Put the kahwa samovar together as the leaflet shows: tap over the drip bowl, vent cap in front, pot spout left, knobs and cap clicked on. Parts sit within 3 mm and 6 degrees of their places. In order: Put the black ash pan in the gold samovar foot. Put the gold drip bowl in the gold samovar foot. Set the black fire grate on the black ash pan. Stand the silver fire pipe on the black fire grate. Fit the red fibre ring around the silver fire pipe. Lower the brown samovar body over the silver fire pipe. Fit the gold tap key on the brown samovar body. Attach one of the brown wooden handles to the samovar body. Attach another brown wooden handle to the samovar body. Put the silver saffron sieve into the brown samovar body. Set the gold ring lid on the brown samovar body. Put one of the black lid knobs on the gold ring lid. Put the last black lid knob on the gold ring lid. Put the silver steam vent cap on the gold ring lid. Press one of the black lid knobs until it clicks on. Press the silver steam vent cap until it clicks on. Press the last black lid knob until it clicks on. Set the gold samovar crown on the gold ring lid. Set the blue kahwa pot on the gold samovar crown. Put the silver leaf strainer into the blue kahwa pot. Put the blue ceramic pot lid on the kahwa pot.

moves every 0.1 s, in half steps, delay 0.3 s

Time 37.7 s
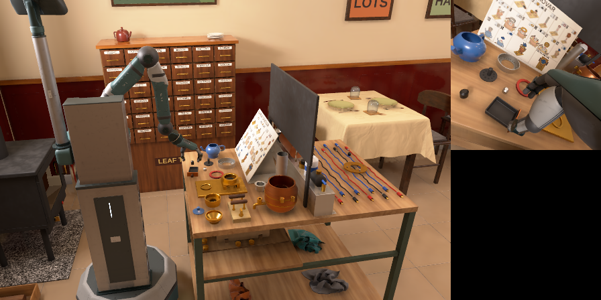C525 R453720680501599516600500499063t515508625i521586626m504586625e412581666

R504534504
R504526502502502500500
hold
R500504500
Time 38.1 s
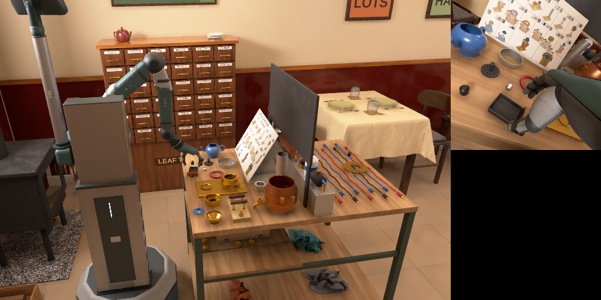C525 R454728681500598518600501498063t515508625i521586626m504586625e418588667

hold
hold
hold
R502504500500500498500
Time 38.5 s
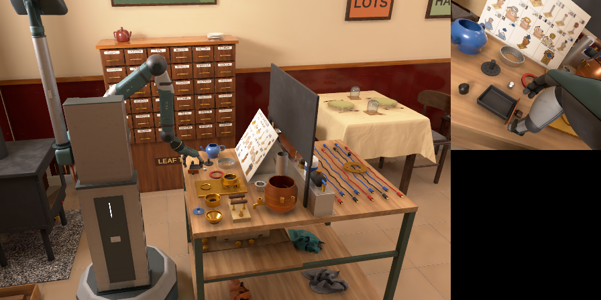C525 R455731682500598518600501497063t515508625i521586626m504586625e421591668

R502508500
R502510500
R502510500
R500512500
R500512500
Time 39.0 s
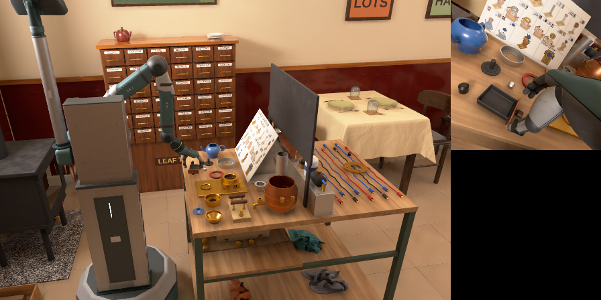C525 R455732682501598518600500497063t515508625i521586626m504586625e422592668

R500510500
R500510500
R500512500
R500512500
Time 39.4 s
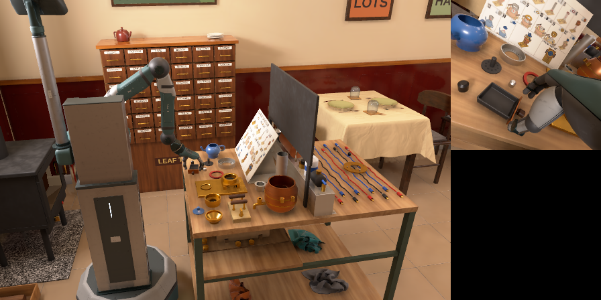C525 R455734682500598518600500497063t515508625i521586626m504586625e423595669

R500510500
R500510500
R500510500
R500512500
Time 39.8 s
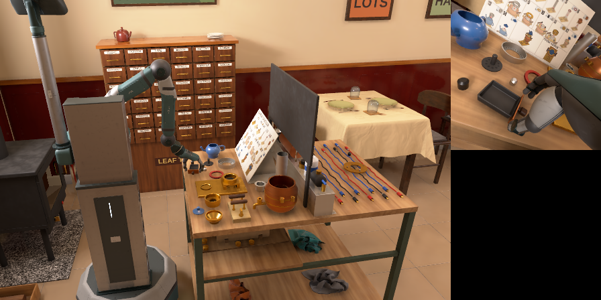C525 R455736682501598518600500497063t515508625i521586626m504586625e425597669

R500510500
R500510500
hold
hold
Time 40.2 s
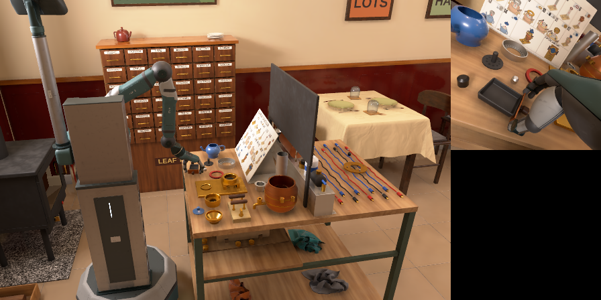C525 R455739682500598518600500497063t515508625i521586626m504586625e426599669

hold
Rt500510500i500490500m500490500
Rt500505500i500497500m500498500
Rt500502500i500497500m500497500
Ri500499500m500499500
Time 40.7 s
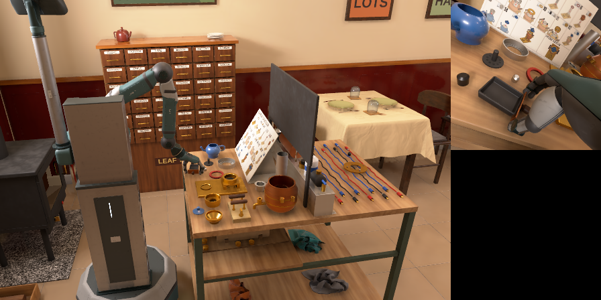C525 R455740682501598518600500497063t515508625i521586626m504586625e427600669

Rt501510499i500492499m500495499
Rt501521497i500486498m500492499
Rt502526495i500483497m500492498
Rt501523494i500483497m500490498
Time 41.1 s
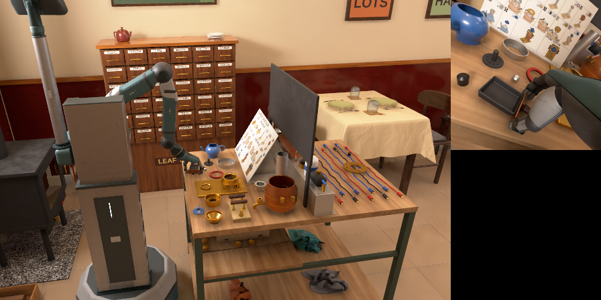C525 R455740682501598518600500497057t515511625i521583626m504581625e427600669

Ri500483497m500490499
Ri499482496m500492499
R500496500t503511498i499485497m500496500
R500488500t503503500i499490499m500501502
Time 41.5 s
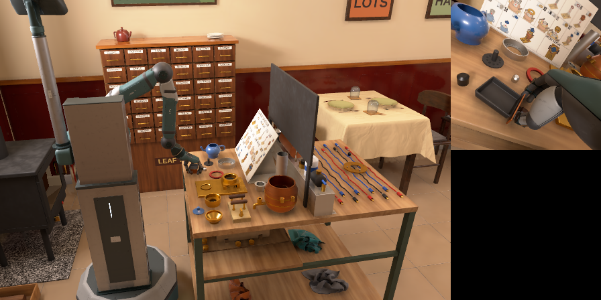C525 R455740682501598518600500497032t515527623i521574625m504571623e427600669

R500478500
R498468500t503506499m500502501
R498464500t502511498i499489498m500498500
R500468500t502514497i499488497m500496499
